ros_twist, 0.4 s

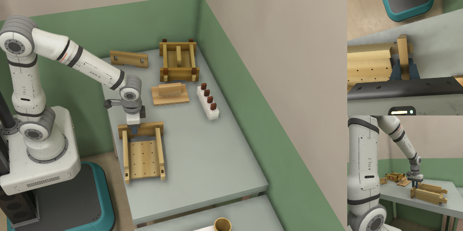R 402 -113 51, 0 0 -100, 19 98 0, 15. Base. Camera 250 -961 1152, 22 60 -77, 95 -31 3

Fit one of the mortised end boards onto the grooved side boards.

twist: {linear: {x: -0.006, y: -0.025, z: 0.000}, angular: {x: 0.00, y: 0.00, z: 0.00}}
gripper: {position: 0.000}
cmd_vel: {linear: {x: 0.000, y: 0.000}, angular: {z: 0.000}}
